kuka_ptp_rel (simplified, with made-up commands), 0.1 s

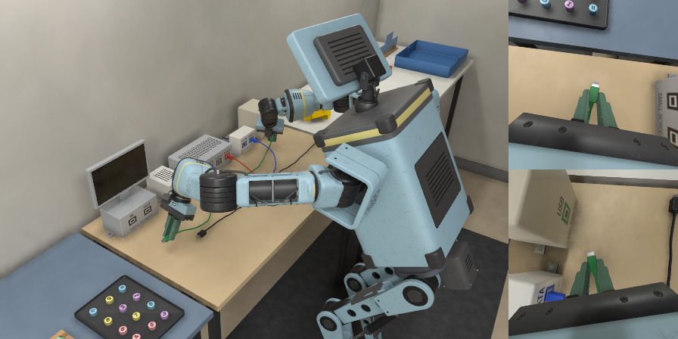R joints 106 30 -86 75 54 -96 -67, 639 -290 47, 18 -44 -88, -93 -37 0, 15. L joints 130 52 -122 93 72 -83 -53, 546 448 59, 6 48 -88, 99 -12 0, 15. Torso joints 379. Base. Camera -364 1282 1076, 48 -69 -54, -82 -57 0

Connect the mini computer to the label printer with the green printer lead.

R: PTP_REL {A1 0.39, A2 1.81, A3 0.15, A4 2.33, A5 0.29, A6 0.95, A7 -2.88}
R: GRIP(0.0)
L: PTP_REL {A1 0.43, A2 -1.06, A3 0.52, A4 1.48, A5 -0.06, A6 -0.02, A7 -1.53}
L: GRIP(0.0)
